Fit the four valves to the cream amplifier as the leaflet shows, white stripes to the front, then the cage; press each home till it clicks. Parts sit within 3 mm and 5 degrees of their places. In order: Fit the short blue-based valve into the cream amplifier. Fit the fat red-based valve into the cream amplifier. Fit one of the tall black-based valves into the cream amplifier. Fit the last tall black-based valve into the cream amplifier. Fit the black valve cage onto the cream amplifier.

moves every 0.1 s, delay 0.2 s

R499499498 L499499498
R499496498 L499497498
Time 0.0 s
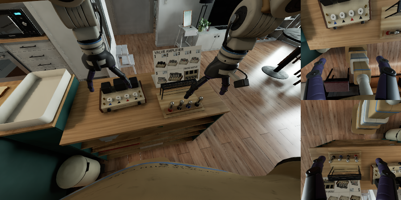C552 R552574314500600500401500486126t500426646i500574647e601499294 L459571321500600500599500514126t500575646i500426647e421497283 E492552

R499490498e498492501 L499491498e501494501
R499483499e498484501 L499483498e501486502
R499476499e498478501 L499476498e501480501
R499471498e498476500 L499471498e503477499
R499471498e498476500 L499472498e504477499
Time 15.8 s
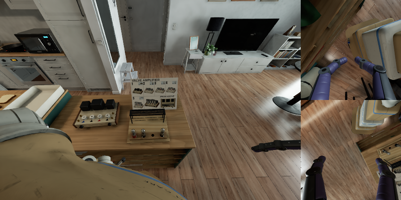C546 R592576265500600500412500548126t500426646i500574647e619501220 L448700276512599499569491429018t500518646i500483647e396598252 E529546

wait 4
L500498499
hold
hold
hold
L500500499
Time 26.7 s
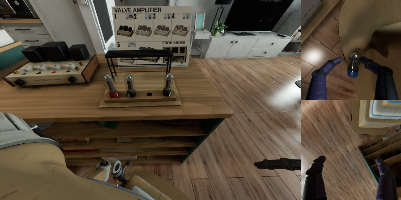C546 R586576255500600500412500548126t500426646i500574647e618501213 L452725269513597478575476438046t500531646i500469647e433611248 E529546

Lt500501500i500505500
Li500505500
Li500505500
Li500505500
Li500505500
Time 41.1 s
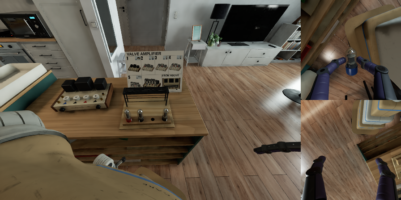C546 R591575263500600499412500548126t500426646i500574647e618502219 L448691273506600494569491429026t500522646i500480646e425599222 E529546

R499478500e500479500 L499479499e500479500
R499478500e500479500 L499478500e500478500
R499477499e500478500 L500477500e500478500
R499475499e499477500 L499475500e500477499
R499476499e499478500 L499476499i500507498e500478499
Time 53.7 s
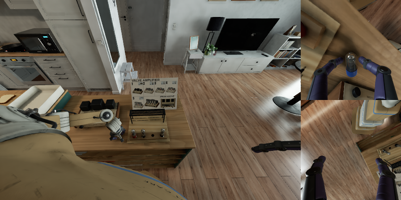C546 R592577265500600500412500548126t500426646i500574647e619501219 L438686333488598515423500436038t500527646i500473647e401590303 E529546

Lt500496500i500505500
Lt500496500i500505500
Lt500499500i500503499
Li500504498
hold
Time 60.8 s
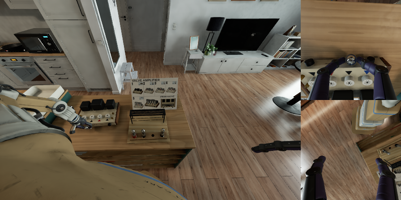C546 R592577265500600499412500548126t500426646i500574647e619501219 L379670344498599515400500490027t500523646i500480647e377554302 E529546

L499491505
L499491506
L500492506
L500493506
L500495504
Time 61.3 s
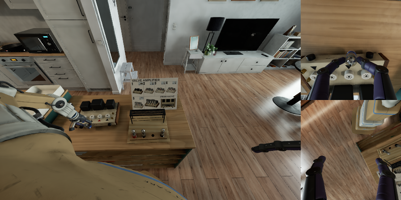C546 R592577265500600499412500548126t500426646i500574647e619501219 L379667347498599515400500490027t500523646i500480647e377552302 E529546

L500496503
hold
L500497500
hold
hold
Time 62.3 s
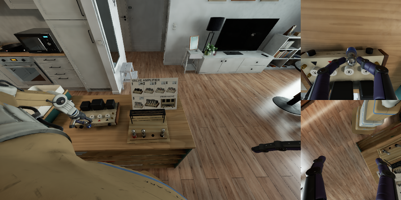C546 R592577265500600499412500548126t500426646i500574647e619501219 L379665349498599515400500490025t500522645i500481646e378552303 E529546

L501488497i500524490
L501481498
L500473499
L499468500500502500500
L493471506499511500500
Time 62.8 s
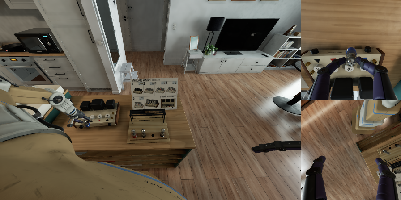C546 R592577265500600499412500548126t500426646i500574647e620501219 L379659349498599515400500490022t500520645i500482646e377547303 E529546

L486477514498521500500
L480487521498528500500
L477494524498531500500
L484499516498524499500
L493499507499516499500
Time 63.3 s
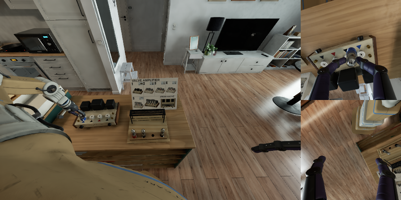C546 R592577265500600500412500548126t500426646i500574647e619501219 L372649356502599513402500521022t500520645i500482646e377541304 E529546

L497498504500509500500
L495498503500507501500
L497499502500507501500
L497500501500507500500
L496499503500507500500
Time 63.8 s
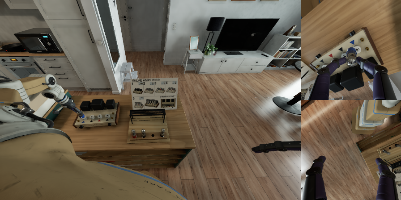C546 R592577264500600500412500548126t500426646i500574647e620502219 L368649361507599511411501545022t500520645i500482646e383556309 E529546

L499501503500507499500
L499501503500507500500
L495497505500508501500
L492498507501509501500
L492502506500510501500
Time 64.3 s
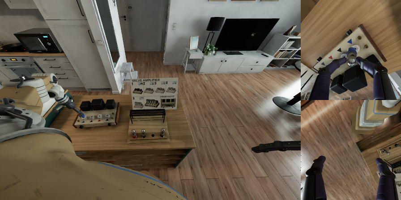C546 R592577264500600499412500548126t500426646i500574647e620501219 L366650363509599510416502555021t500520645i500482646e391559316 E529546

L495504502499507500500
L498503499
L499502497
L500501497t500484494i500521491
L501500497
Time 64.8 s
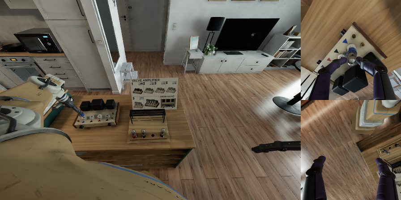C546 R592577264500600499412500548126t500426646i500574647e619501219 L364652366510599508423503564021t500520645i500483646e396562320 E529546

hold
L501499497
hold
hold
L501498498
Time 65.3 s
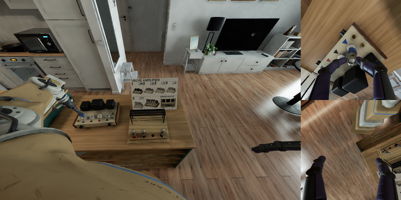C546 R592577264500600499412500548126t500426646i500574647e619501219 L364653366510599508423502563021t500520645i500483646e396562319 E529546

hold
hold
hold
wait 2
L502497496
hold
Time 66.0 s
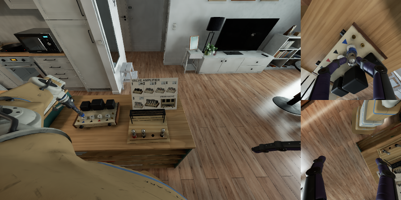C546 R592577264500600499412500548126t500426646i500574647e620501219 L364653366510599508423502563020t500520645i500483646e397563319 E529546

hold
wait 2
L502499497
L503501497
L502503497
L502503497
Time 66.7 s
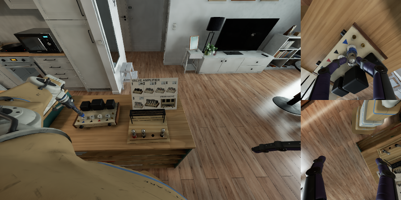C546 R592577264500600499412500548126t500426646i500574647e620501219 L364653365510599508423502563020t500520645i500483646e396562319 E529546

L501503498
L501503498
L501504498
L501504498
L501503498
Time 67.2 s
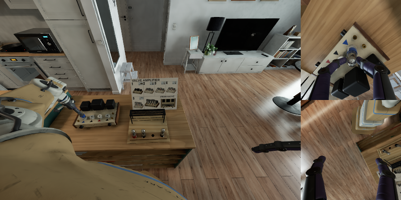C546 R592577264500600499412500548126t500426646i500574647e620501219 L364655365510599508423502563020t500520645i500483646e397564319 E529546

L501503497
L501503498
L501503498
hold
hold
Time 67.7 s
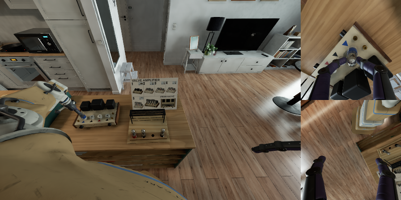C546 R592577264500600500412500548126t500426646i500574647e620501219 L364658365510599508423502563020t500520645i500483646e398567318 E529546

hold
L501498497
L501497497e497494501
L501497497e495491501
L501496497
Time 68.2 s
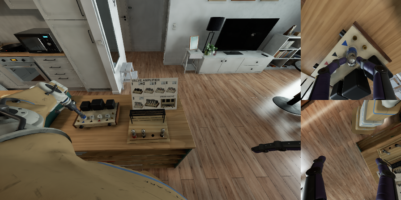C546 R592577264500600499412500548126t500426646i500574647e619501219 L364658365510599508423502564022t500521646i500483646e398568318 E529546

hold
hold
L501498496t500487495i500516494
Lt500495498i500506498
L502499496t500501500i500499500
Lt500502500i500497500
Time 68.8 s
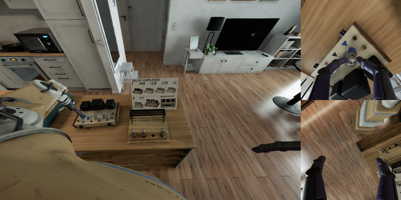C546 R592576264500600499412500548126t500426646i500574647e620501218 L364658365510599509423502564024t500522646i500482646e396565318 E529546

L501498497t500504500i500495500
L501493498t500515499i500482500
L501480498t500519499i500482500
L505468497500498500500t500511500i500486500
L518466491499494500500t500502500
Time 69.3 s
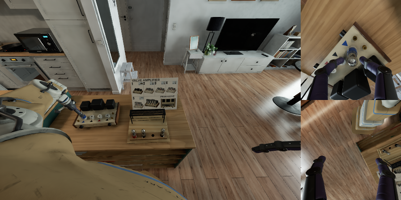C546 R592576264500600499412500548126t500426646i500574647e620501219 L364657365510599508423502563047t500534646i500471646e396564318 E529546

L533470486498490499500
L545478483497487500500t500498500
L554488481497483500500
L560495480497481500500
L562498480497480499500
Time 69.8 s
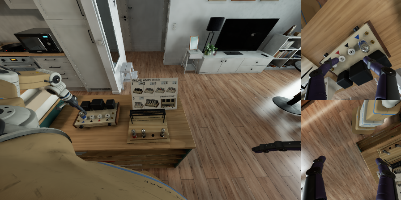C546 R592576264500600499412500548126t500426646i500574647e620501219 L378644361508599508414503550062t500540646i500461646e382546310 E529546

L562499480496479499500
L560499479496480499500
L560498480497480500500
L561498479497479500500
L560498480498480500500
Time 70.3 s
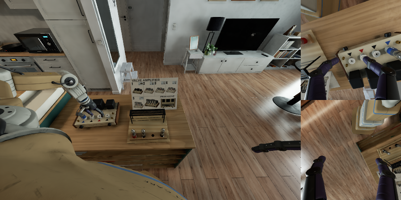C546 R592576265500600499412500548126t500426646i500574647e619501219 L412644350505600505401504513062t500540646i500461646e381545310 E529546

L561499480498480500500e528511527
L560499480497480500500e534512529
L560498480497479501500
L561498479498479501500e547514530
L560499480498479501500e554506530
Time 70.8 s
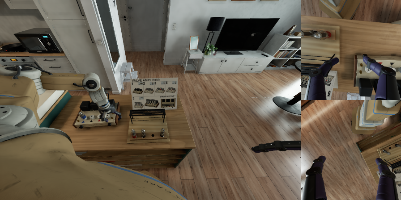C546 R592577265500600499412500548126t500426646i500574647e619501219 L439644341503600503402503481062t500540646i500461646e391550319 E529546

L555504482498481501500e556500527
L545512484499484501500e551506518
L530517489499489501500
L515520493
L503514497
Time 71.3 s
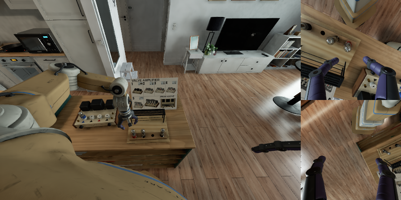C546 R591577264500600499412500548126t500426646i500574647e618501219 L466647332500600500413500451062t500540646i500461646e416554332 E529546

L499506499
hold
hold
hold
hold
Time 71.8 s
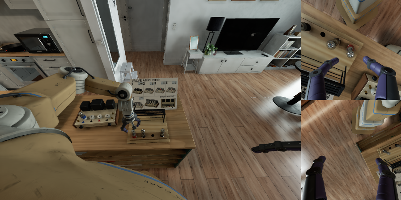C546 R592577264500600500412500548126t500426646i500574647e619501219 L468652332499600500414499449062t500540646i500461646e421558333 E529546

hold
L499499500
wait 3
L499509499t500492500i500508500
L499518499501501499500t500488500i500512500
L499522498t500488500i500512500
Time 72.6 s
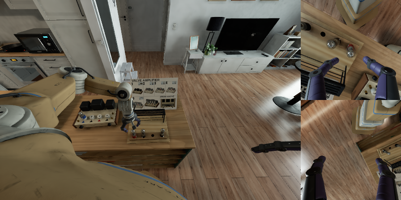C546 R592577264500600500412500548126t500426646i500574647e619501219 L468653332500600500414499449062t500540646i500461646e421558333 E529546

L499519498t500488500i500512500
L499515499500500500500t500489500i500512500
L500510499t500497499i500504499
L500505499t500495499i500508498
Lt500495498
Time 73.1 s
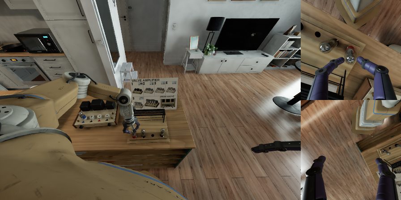C546 R592577264500600500412500548126t500426646i500574647e619501219 L468662332500600500414500450028t500522646i500478647e422564331 E529546

hold
hold
hold
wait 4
L499486499
L496473500500502500500
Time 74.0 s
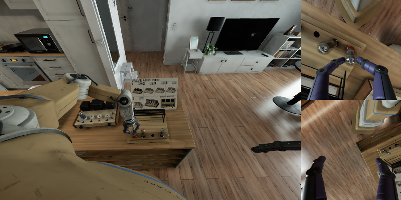C546 R592577264500600500412500548126t500426646i500574647e619501219 L468664332500600500414500450027t500521646i500478646e422565331 E529546

L483469508500508500500
L467474515500515500500
L456480521500520500500e464478493
L450485524500522500500e464478490
L448488525500523500500
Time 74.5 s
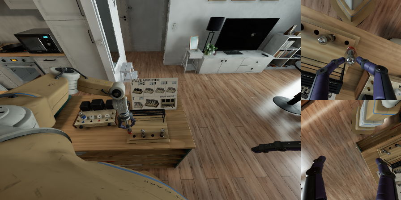C546 R591577264500600500412500548126t500426646i500574647e619501219 L456652338501600500406501466027t500521646i500478646e410555330 E529546

L449488525500523500500
L450488525500523501500
L450488525500524501500
L450488525500524501500
L449488524500523500500
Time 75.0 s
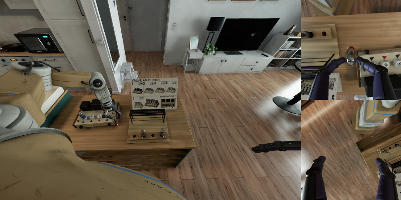C546 R592576264500600500412500548126t500426646i500574647e619501219 L433647350501600500400501502027t500521646i500478646e397549324 E529546

L449488524501523500500
L449488524501524501500
L452488523501523501500
L455490522500522501500
L467501516501516501500
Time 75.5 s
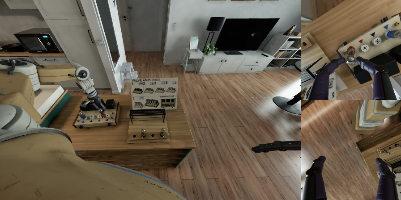C546 R592576264500600500412500548126t500426646i500574647e619501219 L404641365501600499411501546027t500521646i500478646e391545319 E529546

L482511509501510501500
L493510503
L498503500
hold
hold
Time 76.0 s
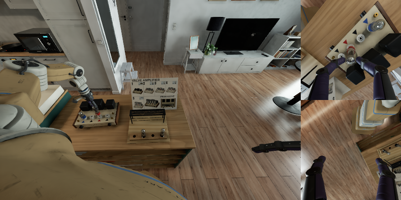C546 R592576264500600499412500548126t500426646i500574647e619501218 L394644370501600499420501560027t500521646i500478646e395547322 E529546

hold
hold
L502498498
L502498497
hold
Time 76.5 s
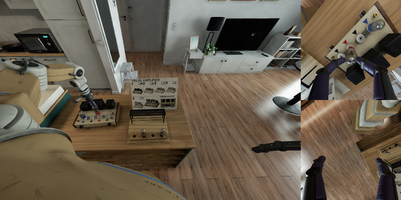C546 R592576264500600500412500548126t500426646i500574647e619501219 L394644370500600500420500560027t500521646i500478646e395547322 E529546

hold
hold
L501500499t500491497i500514495
L501501499t500486495i500522491
L501501498t500484494i500524490
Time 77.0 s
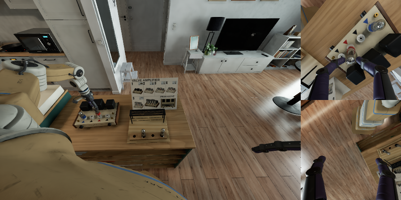C546 R592576264500600499412500548126t500426646i500574647e619501219 L395644370500600500420500560027t500521646i500478646e394547322 E529546

hold
hold
hold
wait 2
L500500498500499500500
L500501498
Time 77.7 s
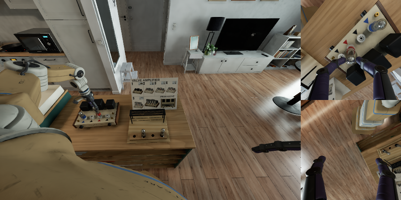C546 R592576264500600500412500548126t500426646i500574647e619501219 L395645370500600500420500560025t500521645i500480646e395548322 E529546

L501503498500499500500
L501503498
L500504498
L500503498
L501503498
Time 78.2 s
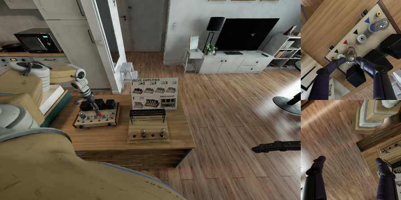C546 R592576264500600499412500548126t500426646i500574647e619501219 L395647370500600499419501559025t500521645i500480646e396549323 E529546

L501503498
L501504498
L500504498
L500503498
L500504498
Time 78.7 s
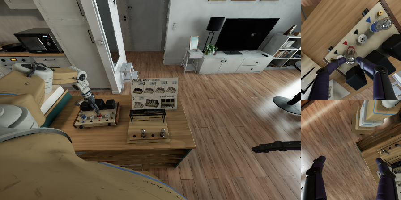C546 R592576264500600500412500548126t500426646i500574647e619501219 L395650370500600499419501559025t500521645i500480646e397550323 E529546

hold
hold
hold
L500500498
L500497498
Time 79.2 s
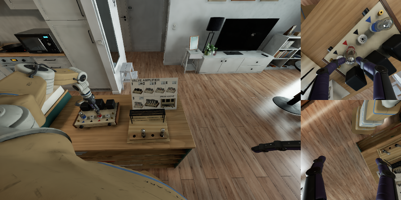C546 R592577265500600500412500548126t500426646i500574647e619501220 L394651370500600500419500559024t500520645i500479646e397551324 E529546

hold
hold
L501497498
hold
hold
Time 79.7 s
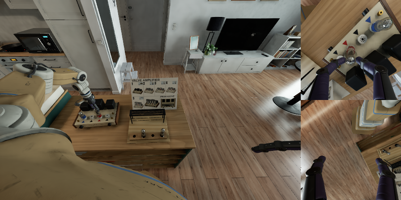C546 R592576264500600499412500548126t500426646i500574647e619501219 L395650370500600499419501559024t500520645i500480646e397551323 E529546

hold
hold
L500497499
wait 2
Lt500488496i500518494
L500498498t500496499i500506498
L500499498t500501500i500499500
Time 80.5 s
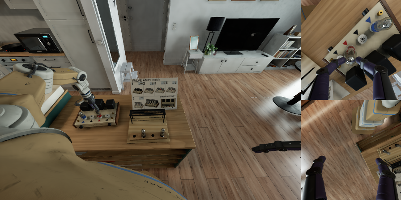C546 R592576264500600500412500548126t500426646i500574647e619501219 L395650370500600499419501559026t500521646i500478646e397551323 E529546

Lt500503500i500497500
L501498498t500505500i500496500
L501494498t500518500i500483500
L501480498e496487499
L504467496t500511500i500489500
L520465490500502500500
L538473483500505500500
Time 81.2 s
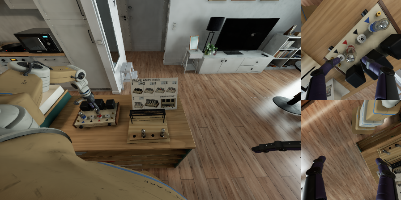C546 R592576264500600499412500548126t500426646i500574647e619501219 L395646369500600500419500559059t500538646i500463646e396549323 E529546

L550487478500507500500
L558497476499508500500
L560503475499508500500
L559504475499508499500
L559504474499509499500e522502516
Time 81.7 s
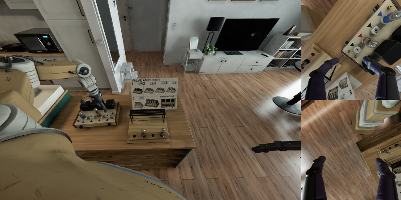C546 R592577265500600499412500548126t500426646i500574647e619501219 L416638361500600500425500567062t500539646i500461646e391543320 E529546

L559503474500509499500e529502520
L559503474500508499500
L558503475499508499500
L559504474499508500500
L559503475500508500500
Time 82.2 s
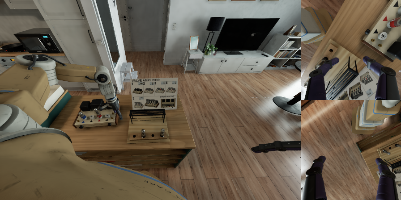C546 R592577264500600499412500548126t500426646i500574647e619501219 L446641349500600500436500577062t500539646i500461646e402545328 E529546

L559503475500508499500
L557504475500508499500e553507511
L551511478500507500500
L540518482500505500500
L524521488500503499500
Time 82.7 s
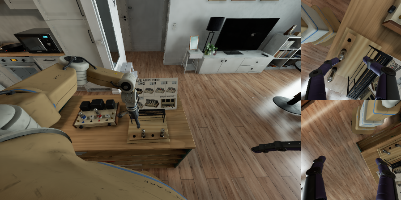C546 R591577264500600499412500548126t500426646i500574647e619501219 L476643336500600500448500585062t500539646i500461646e426549336 E529546

L510520494500502499500
L501512498
L499504499
hold
hold
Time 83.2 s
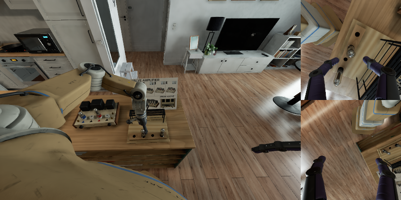C546 R591577264500600500412500548126t500426646i500574647e619501219 L485652332500600499451500587062t500539646i500461646e439556335 E529546

hold
hold
L499499500
L498499500
L498499500
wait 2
